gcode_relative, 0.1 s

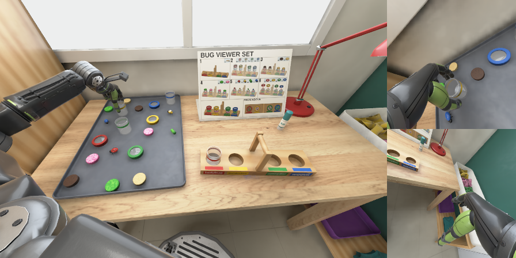R 194 -466 919, 0 0 -100, 99 -14 0, 96, tips 15 -12 123, 21 106 124, 4 106 125, -13 107 122, -28 104 102. L 500 552 798, 1 0 -100, -83 -56 -1, 63, tips 15 -8 125, 24 -85 125, 6 -86 126, -10 -40 66, -22 -39 59. Base. Head 20 45. Camera 96 28 1192, 67 24 -71, 34 -94 0

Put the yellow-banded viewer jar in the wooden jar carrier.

G4 P0
